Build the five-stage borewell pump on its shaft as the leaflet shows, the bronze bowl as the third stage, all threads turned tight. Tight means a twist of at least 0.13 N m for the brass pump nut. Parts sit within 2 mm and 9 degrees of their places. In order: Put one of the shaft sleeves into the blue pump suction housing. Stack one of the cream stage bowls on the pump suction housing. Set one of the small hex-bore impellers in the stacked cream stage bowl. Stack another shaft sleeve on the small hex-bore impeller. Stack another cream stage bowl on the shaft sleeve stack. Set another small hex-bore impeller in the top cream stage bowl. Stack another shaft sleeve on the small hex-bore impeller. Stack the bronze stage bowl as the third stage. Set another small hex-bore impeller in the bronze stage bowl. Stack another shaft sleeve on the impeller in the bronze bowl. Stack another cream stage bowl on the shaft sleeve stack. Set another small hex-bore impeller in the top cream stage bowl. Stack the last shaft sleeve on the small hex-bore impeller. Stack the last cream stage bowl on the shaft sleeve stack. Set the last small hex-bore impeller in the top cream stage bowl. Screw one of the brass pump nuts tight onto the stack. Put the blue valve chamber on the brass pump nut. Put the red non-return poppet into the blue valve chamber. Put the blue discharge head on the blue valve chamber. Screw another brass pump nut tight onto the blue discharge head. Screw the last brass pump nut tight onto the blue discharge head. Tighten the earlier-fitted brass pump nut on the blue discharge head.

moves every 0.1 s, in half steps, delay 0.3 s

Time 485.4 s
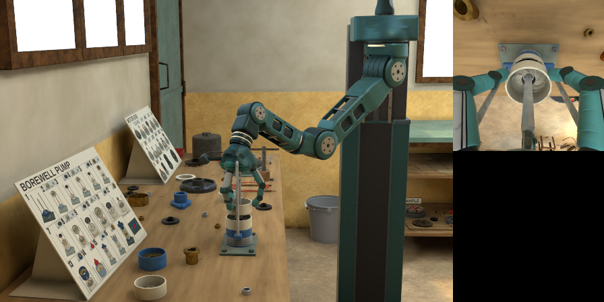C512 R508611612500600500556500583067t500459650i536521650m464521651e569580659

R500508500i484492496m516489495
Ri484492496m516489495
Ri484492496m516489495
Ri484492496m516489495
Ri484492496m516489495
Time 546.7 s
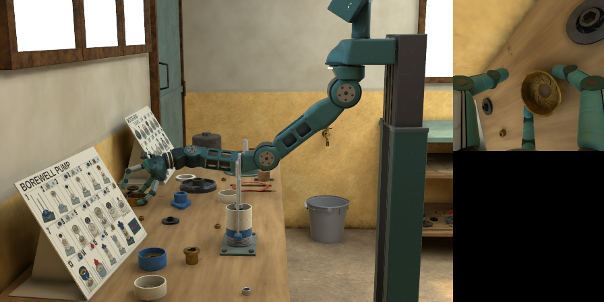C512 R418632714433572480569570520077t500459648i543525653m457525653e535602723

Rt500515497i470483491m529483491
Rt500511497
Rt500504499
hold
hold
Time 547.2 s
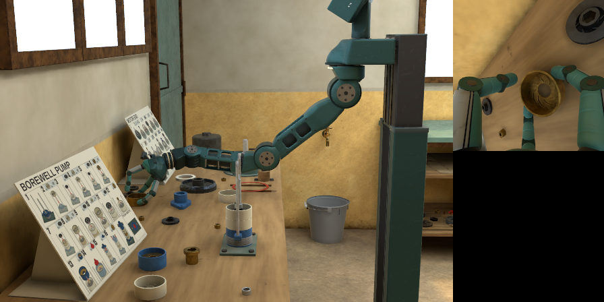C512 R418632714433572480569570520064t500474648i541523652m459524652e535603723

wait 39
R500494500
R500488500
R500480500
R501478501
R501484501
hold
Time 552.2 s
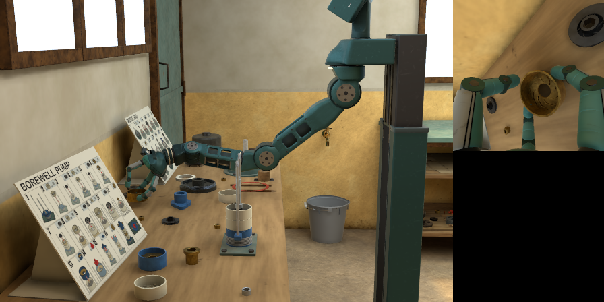C512 R418628714433572480569570520063t500476647i541523652m459524652e535602724

R582458471500494500500
R596478465500494500500
R600492464500492500500
R603500464500490500500
R604500465499490499500
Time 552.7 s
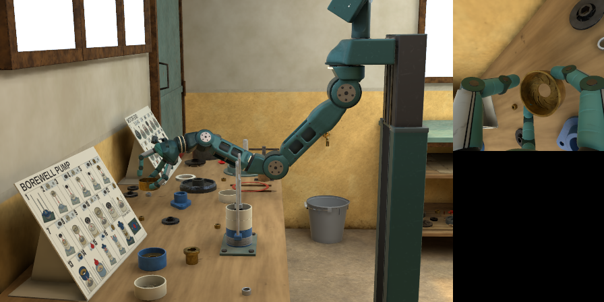C512 R432617709434571478568570522063t500476647i541523652m459524652e542610722

R603502467500490497500
R603508467501490499500
R599520468500490500500
R590532471499490499500
R564548481499492499500
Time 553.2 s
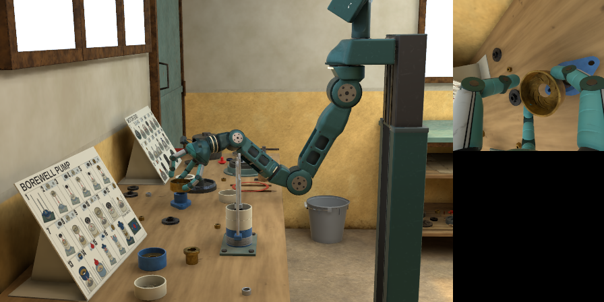C512 R460617700435572473566570528063t500476647i541523652m459524652e562624719

R535560490
R516554496
R504538499
R500518500
hold
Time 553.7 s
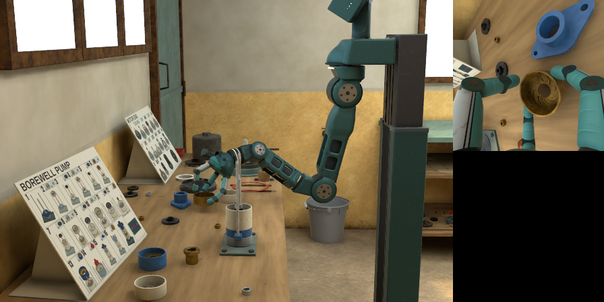C512 R478629694437572470564570531063t500476647i541523652m459524652e582631718

hold
hold
hold
hold
hold
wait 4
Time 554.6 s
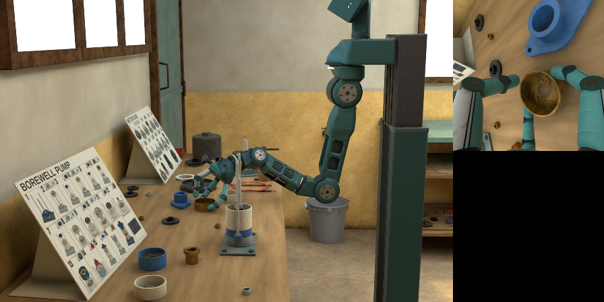C512 R478632694437572469564570531063t500476647i541523652m459524652e585631718

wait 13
Rt500496501i476486493m525486493
Rt500482504i491495499m510494499
Rt500468505i507504501m494503501
Rt500468503i511507500m489506500
Rt500479501i513507500m488507500
Ri509505499
Ri503502500m497502500
hold
R509492503
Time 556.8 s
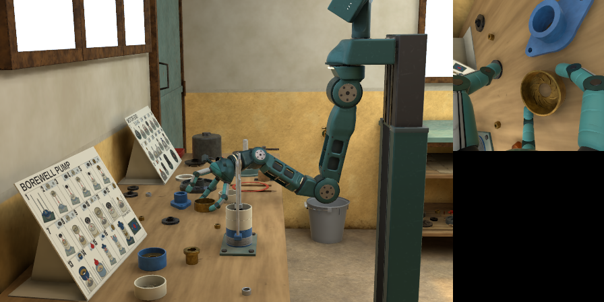C512 R478632694437571469564570531099t500442652i550529653m450529653e585631718

R518480510
R528470514
R534462517
R524466513503498494500
R507480504508496486500
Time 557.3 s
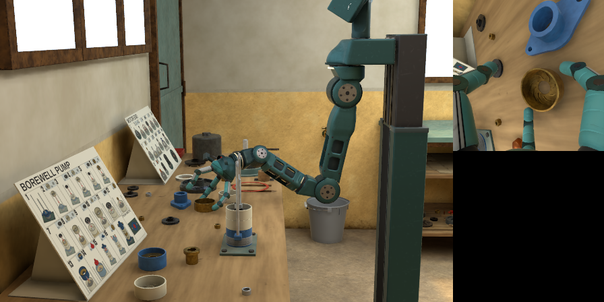C512 R480630695437572469564570531106t500439652i553531653m447531653e586631718

R494488497513494479500
R490490496515492473500
R490490496517492472500
R490488496517494472500
R490488496515494473500
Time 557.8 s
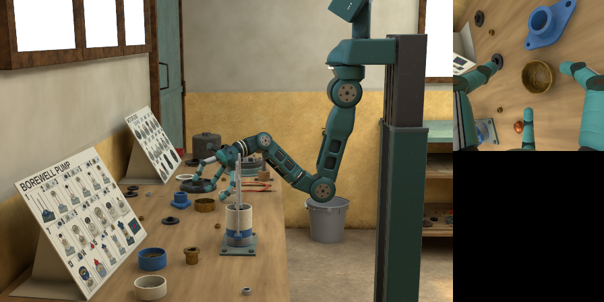C512 R484623697445578472569562537105t500439652i553531653m447531653e580630719

R491488497515494473500
R493488496518492473500
R491488494518492473500
R490490496517494472500
R490490496515494473500
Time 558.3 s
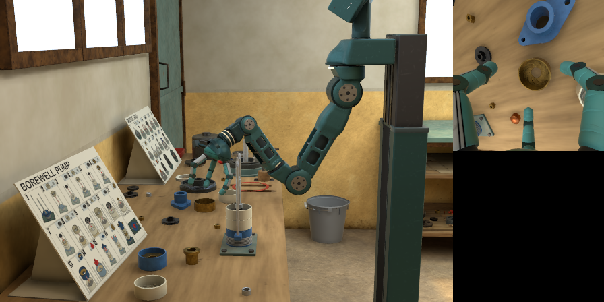C512 R482620697469593482580536549105t500439652i553531653m447531653e558622717

R493490496514494477500
R494490497511494480500
R496494499507496487500
hold
hold
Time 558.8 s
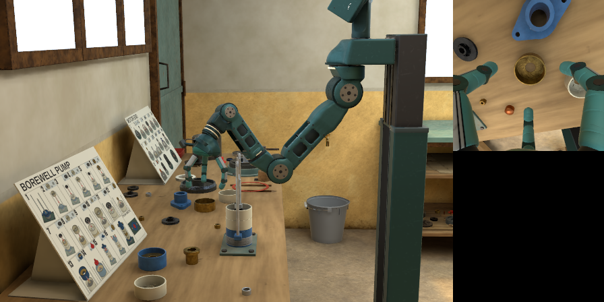C512 R481618696494600496581507558105t500439652i553531653m447531653e543611712

R500504500t500502500
R499528499t500507500i496498500m504498500
R499554499t500506500
R499564499t500503500m504498500
R497558500i496498500m504498500
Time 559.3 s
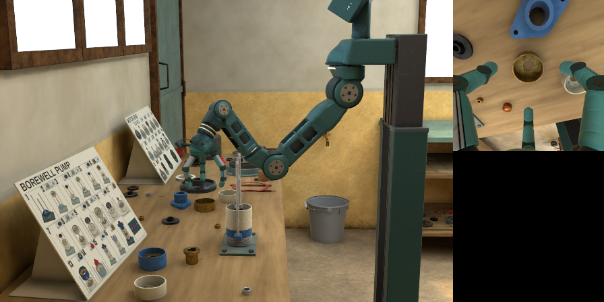C512 R481618696500600500581500559105t500440652i553531653m447531653e540608711

R500546500i496498500m504498500
R501532501t500501500i496498500m504498500
R500516500t500503500
Rt500506500i493496499m508496499
R500500500t500502500i499500500m501500500
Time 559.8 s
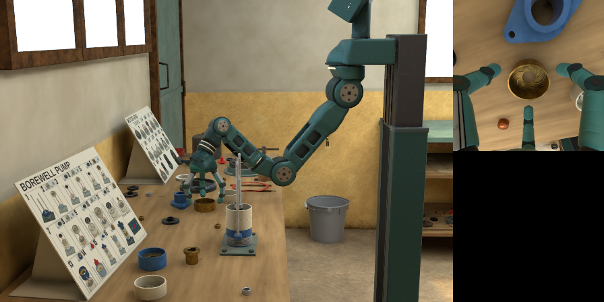C512 R480632695500600500581500559094t500445652i548528653m452528653e547614712

hold
hold
hold
Rt500505500i496498500m504498500
hold
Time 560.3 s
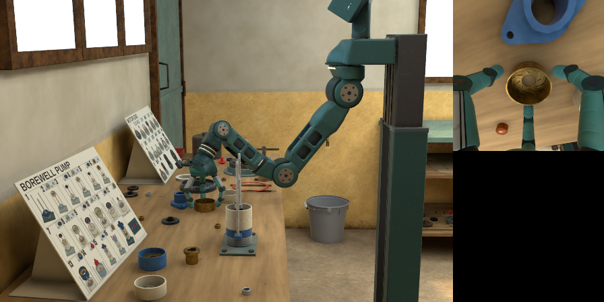C512 R480634695500600499581500559085t500448652i544525653m456525652e548615712

Rt500505500
Rt500505499i496497499m504497499
Rt500505498i496497498m504497498
Rt500505497i496497497m504498497
Rt500506494i495497494m502499499
Rt500505493i495497493m501499500
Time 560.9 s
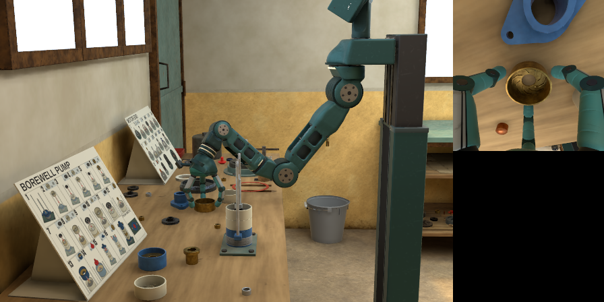C512 R480634695500600499581500559077t500453652i541524653m459524652e548615712

Rt500504500i495497500m507496499
Rt500511501i486492499m519489495
Rt500518499i477487496m529484490
Rt500520495i474485492m530483488
R500502500501500499500t500520494i474485491
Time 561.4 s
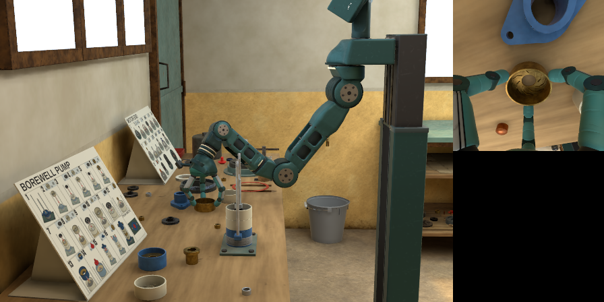C512 R480634695500600499581500559069t500459646i536521647m461523651e548615712

hold
R501482499500498500500
R500450497500494500500
R500428480500486500500
R505430455500474500500
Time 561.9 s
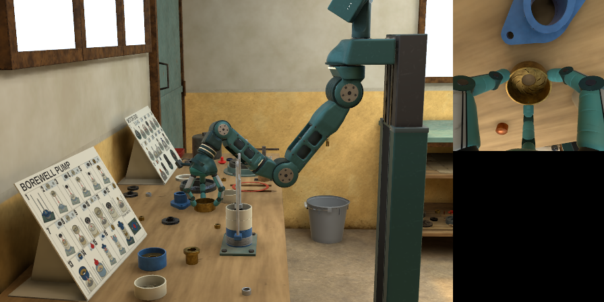C512 R480634695500600500581500559066t500460650i535520650m463521651e548615712

R508448432500464500500
R508474421499462499500
R509490416499462499500
R511494415500464500500
R514494415500464500500
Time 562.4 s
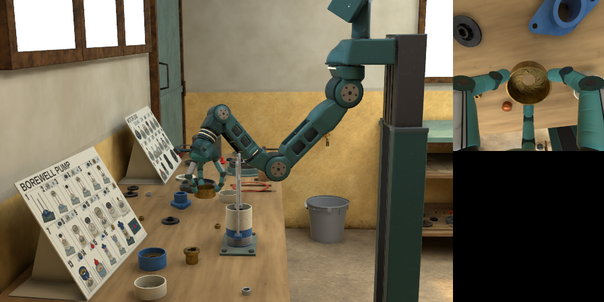C512 R481620687499600500568500573066t500460650i535520650m463521651e540608708

R514494415500464500500
R514494421500466500500
R512496433497470500500
R510496456497480500500
R504496482
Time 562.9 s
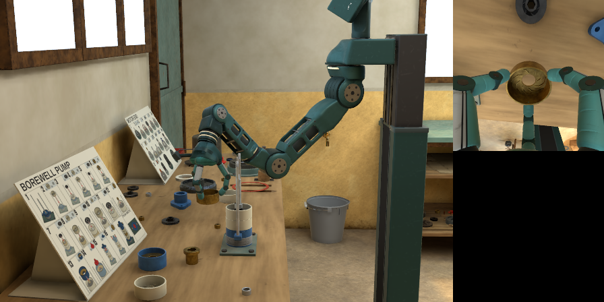C512 R484618663500600501538499592066t500460650i535520650m463521651e538603696

hold
hold
Ri474487491
Ri474487491
Ri474487491
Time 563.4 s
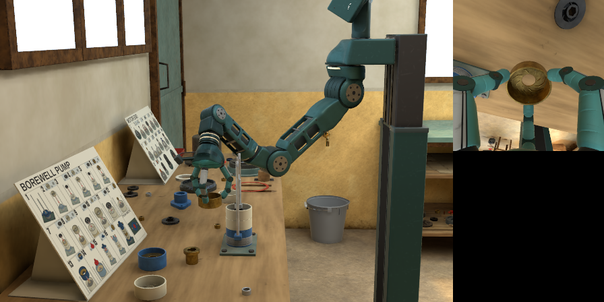C512 R486617653500600500524500597066t500460650i535520650m463521651e538600691

R501498501i474487491
Ri474487491
R501498501i474487491
Ri474487491
Ri474487491
Ri474487491
R500492500i474487490
R500482500i474487490e500482500
R500470500i474487490e500470500
R501460501i474487491e500462500
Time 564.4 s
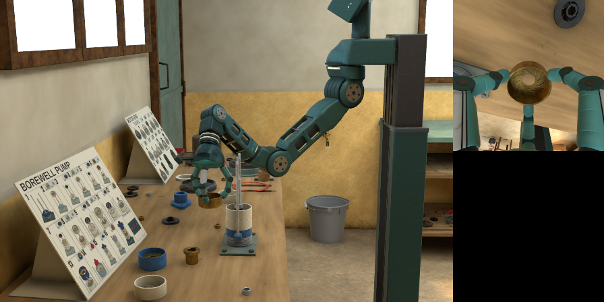C512 R486617653500600500524500597066t500460650i535520650m463521651e538600691

R501452501i474487491e499456499
R500444500i474487490e494450497
R500452500i474487490e497456497
R500460500i474487490e500460500
R500460500i474487490m529483487e500460500
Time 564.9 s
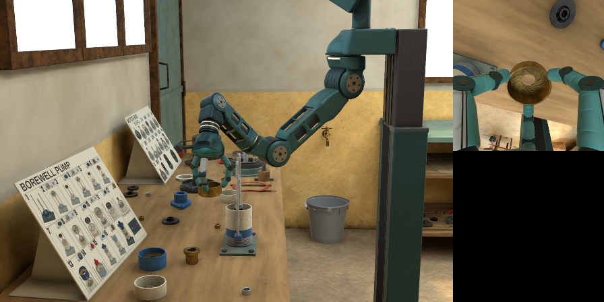C512 R486607653500600500524500597066t500460650i535520650m463521651e538592691

R501456501i474487490e499458499
R501458501i474487490e500460500
R500458500i473487490e500460500
R500462500i473487490m528483488e500460500
R501456499i473487490e499458499
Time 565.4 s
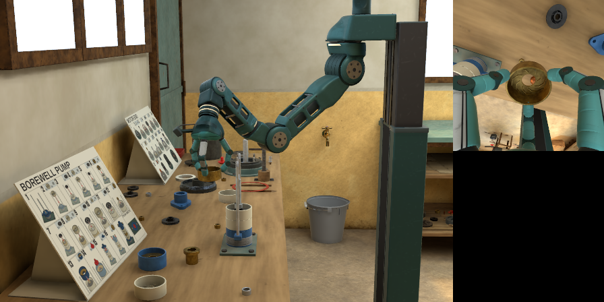C512 R486596653500600500524500597066t500460650i535520650m463521650e538580691

R503458500i473487490e500460500
R500458500i473488490e500460500
R500458500i473488490m529483488e500458500
R500456500i473488490e500458500
R501458501i473488490e500458500
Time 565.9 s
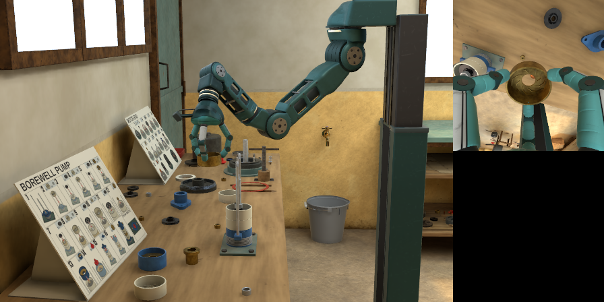C512 R486585653500600500524500597066t500460650i535520650m463521650e538569691

R501456501i473488490m528483488e500458500
R500458500i473488490m528483488e500458500
R500468500i473488490m528483488e503462500
R501480501i473488490m529483488e504474501
Ri473488490
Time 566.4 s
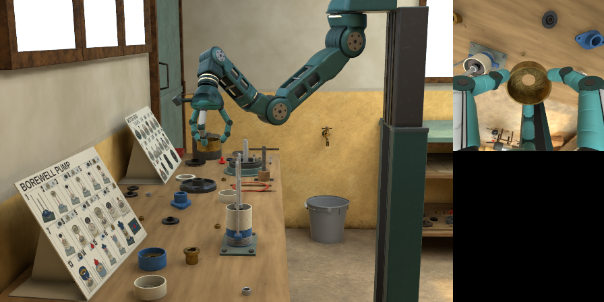C512 R486573653500600500524500597066t500460650i535520650m463521650e538558691

Ri473488490
Ri473488490m528483488
Ri473488490m528483488
R500496500i473488490m528483488
R503496497500498500500i473488490m529483488
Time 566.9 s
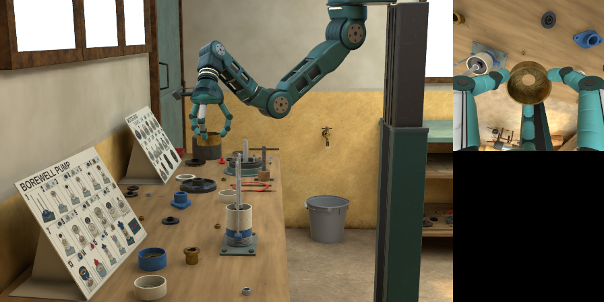C512 R486570653500600500524500597066t500460650i535520650m463521650e538553691

R510494479500490500500i473488490
R520492457500478500500i473488490m528483488
R529490442500470500500i473488490m528483488
R534490435500468500500i473488490m528483488
R536490432500466500500i473488490m529483487
R536488432500466500500i473488490
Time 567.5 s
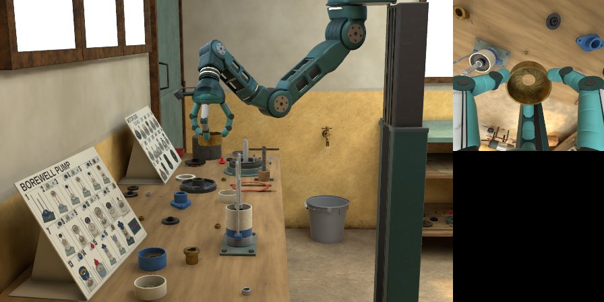C512 R488569649500600500516500599066t500460650i535520650m463521650e539551689

R538488430500466500500i473488490m528483488
R536488432500466500500i473488490m528483488
R538490433499466499500i473488490m528483488
R539488435497468500500i473488490m528483488
R534490443499474501500i473488490m528483488
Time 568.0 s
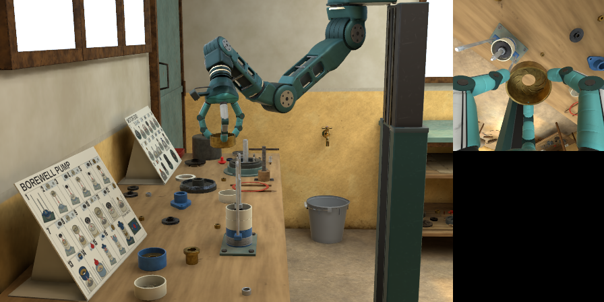C512 R498567630500600501484499599066t500460650i535520650m463521650e540546678

R527492456500478500500i473488490m528483487
R515494476i473488490m528483488
R506496494499496499500i473488490m528483488
Ri473488490m528483488
Ri473489490m528483488
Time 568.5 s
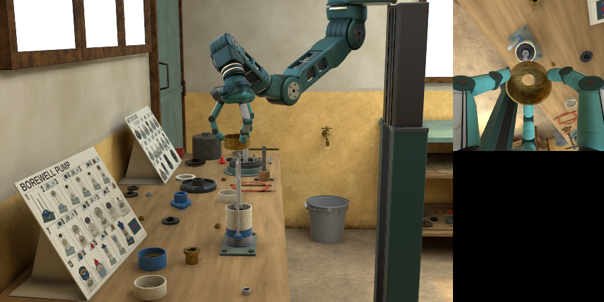C512 R507565613500600501457499590066t500460650i535520650m463521650e543539668

Ri473489490m528483488
Ri473489490m528483488
R499514499i473489490m528483488
R496544496500502500500i473489490m528483488
R496574496i473489490m528483488
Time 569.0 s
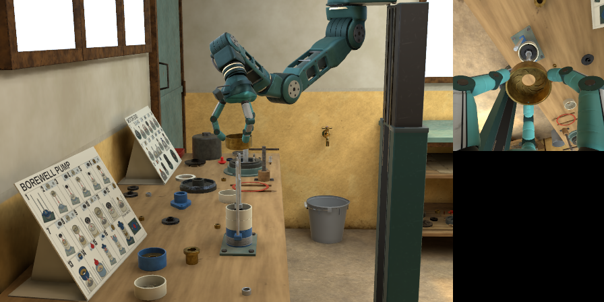C512 R508565613501600500455500590066t500460650i535520650m463521650e543539667

R497594497i473489490m528483488
R500602497i473489490m528483488
R501602501i473489490m528483487
R501592501i473489490m528483487
R501574501i473489490m528483487
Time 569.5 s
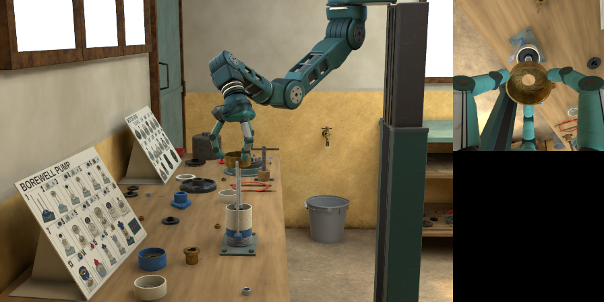C512 R507580612501600500456500590066t500460650i535520650m463521650e545544669

R500546500i473489490m528483488
R500518500i473489490m528483488
Ri473489490m528483488
Ri473489490m528483488
R501498501i473489490m528483488
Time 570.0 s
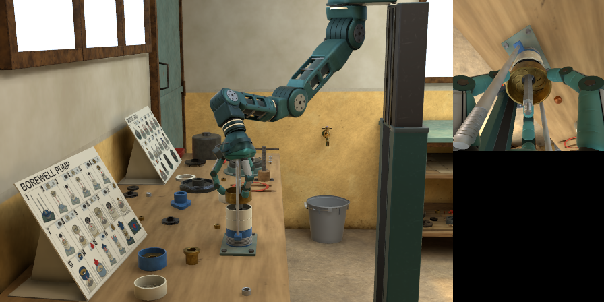C512 R507603612501600500456500590066t500460650i535520650m463521650e548549672

R501500501499500501500i473489490m528483488
R503500503494500503500i473489490m528483488
R503502503494500503500i473489491m528483488
R501506504i473489491m528483488
R500508503i473489490m528483488
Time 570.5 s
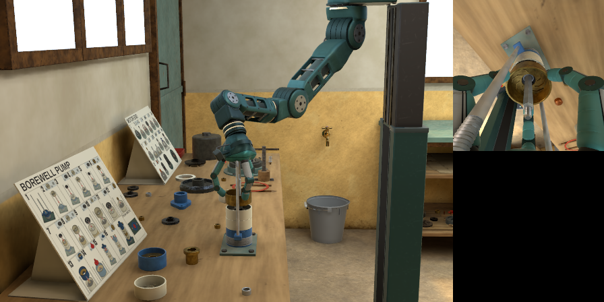C512 R507603612500600499456501590066t500460650i535520650m463521650e549550672

R500510500i473489490m528483488
R500510500i473489490m528483488
R500508500i473489490m528483488
R501506501i473489491m528483488
R501506501i473489491m528483488
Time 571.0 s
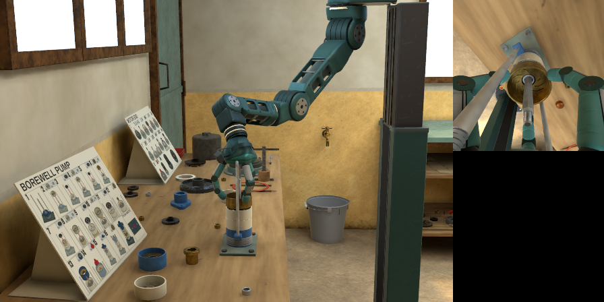C512 R508606612499600497456502590066t500460650i535520650m463521650e550552674

Ri473489491m528483488
Ri473489491m528483488
Ri473489491m528483488
R501502501i473489491m528483488
R501498501i473489491m528483488
R500494500i473489491m528483488
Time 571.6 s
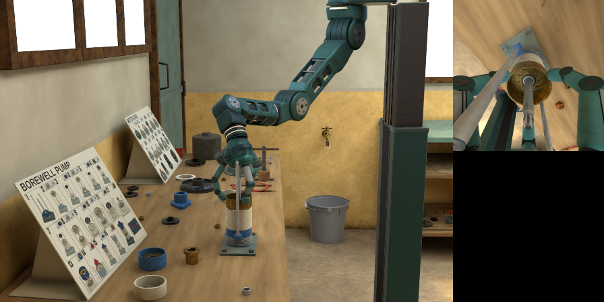C512 R508606612499600497456502590066t500460650i535520650m463521650e550552673

Ri473489490m528483488
R499496499i473489490m528483488
R500498497i473489490m528483488
R501500499i473489490m528483488
R500504500i473489490m528483488
R500506500i473489490m528483488
